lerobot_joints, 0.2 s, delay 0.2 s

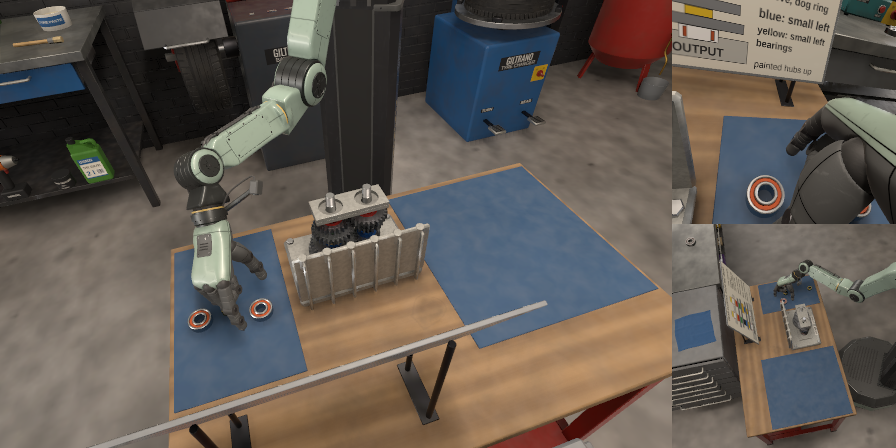R joints 17 24 69 30 -64 -19, 715 -54 50, -2 34 -94, 100 4 -1, 66, tips 19 -2 149, 19 113 150, 8 53 90, -14 48 79. Torso joints 707. Base. Camera 1082 241 666, -68 -20 -70, -23 97 -6
{"j1.pos": 16.7, "j2.pos": 23.7, "j3.pos": 69.0, "j4.pos": 30.1, "j5.pos": -64.1, "j6.pos": -18.8, "grip.pos": 58, "thumb_x.pos": 19.5, "thumb_y.pos": -2.4, "thumb_z.pos": 148.7, "index_x.pos": 19.1, "index_y.pos": 113.4, "index_z.pos": 149.7, "middle_x.pos": 7.7, "middle_y.pos": 52.8, "middle_z.pos": 90.0, "ring_x.pos": -13.9, "ring_y.pos": 48.5, "ring_z.pos": 79.4, "t1.pos": 706.7, "forward.pos": 0.0, "left.pos": 0.0, "turn_left.pos": 0.0}

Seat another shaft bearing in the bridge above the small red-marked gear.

{"j1.pos": 16.0, "j2.pos": 23.5, "j3.pos": 69.0, "j4.pos": 29.9, "j5.pos": -63.5, "j6.pos": -18.4, "grip.pos": 38, "thumb_x.pos": 19.5, "thumb_y.pos": 13.5, "thumb_z.pos": 143.6, "index_x.pos": 19.8, "index_y.pos": 96.5, "index_z.pos": 141.1, "middle_x.pos": 7.6, "middle_y.pos": 52.5, "middle_z.pos": 90.3, "ring_x.pos": -13.9, "ring_y.pos": 48.5, "ring_z.pos": 79.5, "t1.pos": 706.7, "forward.pos": 0.0, "left.pos": 0.0, "turn_left.pos": 0.0}
